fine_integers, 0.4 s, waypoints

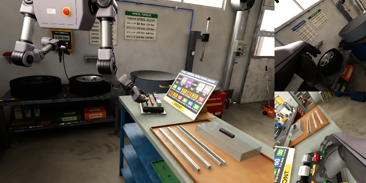R 180 -485 92, 25 -86 -44, -94 -12 -31, 23, tips 15 20 109, 23 72 109, 5 43 74, -11 40 66, -27 37 59. L 409 288 310, 47 8 -88, -88 10 -46, 96, tips 15 12 123, 26 -105 124, 5 -106 125, -16 -106 122, -40 -102 103. Base. Camera -1002 -587 508, 94 15 -29, 17 -98 5
18038,-48529,9181,15877,-17012,12938,2304,1527,1977,10858,2323,7242,10945,500,4320,7435,-1128,3971,6563,-2698,3727,5928,40856,28811,31023,-18284,19834,-3759,9600,1503,1198,12309,2592,-10543,12443,500,-10620,12530,-1612,-10634,12168,-3973,-10203,10318,0,0,0

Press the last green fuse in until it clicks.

18654,-48368,8132,15871,-17003,12933,2319,1540,1967,10861,2293,7320,10937,500,4328,7369,-1154,3968,6574,-2733,3763,5888,40789,28799,30986,-18291,19843,-3758,9600,1500,1195,12310,2592,-10540,12445,500,-10616,12531,-1612,-10633,12168,-3972,-10201,10319,-12,-10,-2
